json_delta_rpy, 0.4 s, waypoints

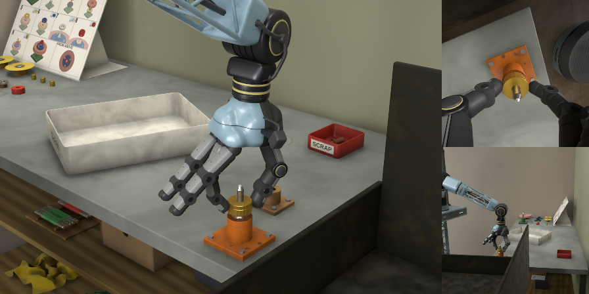R 778 -151 86, -9 1 -100, -99 8 9, 39, tips 0 -32 176, 30 125 157, 0 30 178, -30 121 161. Camera 278 -994 603, 44 80 -40, 87 -49 -1

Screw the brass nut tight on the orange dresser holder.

{"arm": {"position": {"x": -0.2, "y": -0.6, "z": -0.7}, "rotation": {"roll": -0.1, "pitch": 0.0, "yaw": -40.4}, "grip": 0.12, "thumb": {"thumb_x": 0.0, "thumb_y": 29.8, "thumb_z": -12.2}, "index": {"index_x": 0.0, "index_y": -12.1, "index_z": 9.7}, "middle": {"middle_x": 0.0, "middle_y": -43.9, "middle_z": -20.3}, "ring": {"ring_x": 0.0, "ring_y": -9.3, "ring_z": 7.1}}}
